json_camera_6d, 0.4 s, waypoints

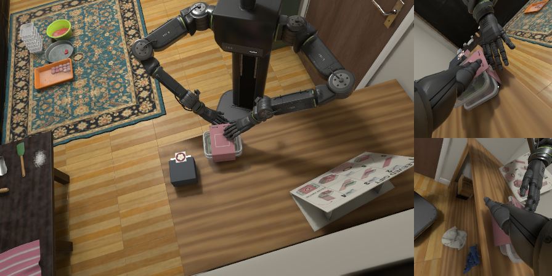R 27 -90 1381, 9 42 90, 94 27 -22, 25, tips 47 87 63, 22 121 81, 4 129 86, -15 121 81, -33 103 72. L 167 -39 1291, 8 42 90, 97 -23 3, 25, tips 47 -87 62, 23 -120 81, 4 -129 85, -15 -122 82, -33 -103 71. Base. Camera 2049, -9 -42 -90
{"right": {"position": [0.027, -0.090, 1.381], "rotation": [0.339, -0.866, 0.366, 0.936, 0.272, -0.223], "gripper": 0.025, "thumb": [0.047, 0.087, 0.063], "index": [0.022, 0.121, 0.081], "middle": [0.004, 0.129, 0.086], "ring": [-0.015, 0.121, 0.081], "little": [-0.033, 0.103, 0.072]}, "left": {"position": [0.167, -0.039, 1.291], "rotation": [-0.221, -0.875, 0.431, 0.972, -0.233, 0.026], "gripper": 0.025, "thumb": [0.047, -0.087, 0.062], "index": [0.023, -0.120, 0.081], "middle": [0.004, -0.129, 0.085], "ring": [-0.015, -0.122, 0.082], "little": [-0.033, -0.103, 0.071]}, "base": [0.000, 0.000, 0.000]}

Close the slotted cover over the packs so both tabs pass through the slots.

{"right": {"position": [0.028, -0.089, 1.380], "rotation": [0.341, -0.866, 0.365, 0.935, 0.274, -0.223], "gripper": 0.025, "thumb": [0.047, 0.087, 0.062], "index": [0.022, 0.122, 0.080], "middle": [0.004, 0.129, 0.086], "ring": [-0.015, 0.121, 0.082], "little": [-0.034, 0.104, 0.070]}, "left": {"position": [0.168, -0.035, 1.296], "rotation": [-0.221, -0.875, 0.431, 0.972, -0.234, 0.023], "gripper": 0.024, "thumb": [0.047, -0.087, 0.062], "index": [0.023, -0.120, 0.081], "middle": [0.004, -0.127, 0.088], "ring": [-0.015, -0.122, 0.082], "little": [-0.033, -0.103, 0.071]}, "base": [0.000, 0.000, 0.000]}
